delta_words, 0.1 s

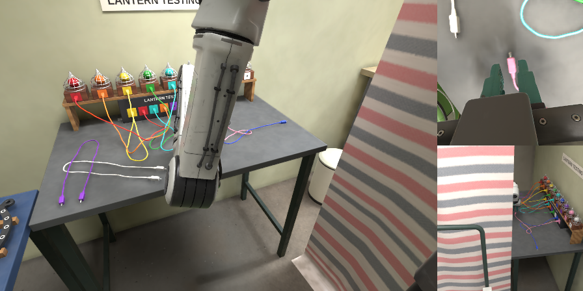R -102 434 655, -38 92 -1, -4 -1 100, 23. Base. Camera 1309, 1 56 83, 100 -1 0

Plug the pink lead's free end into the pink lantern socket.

R left 1 down 1 near 2 tipaway 0 B500500500
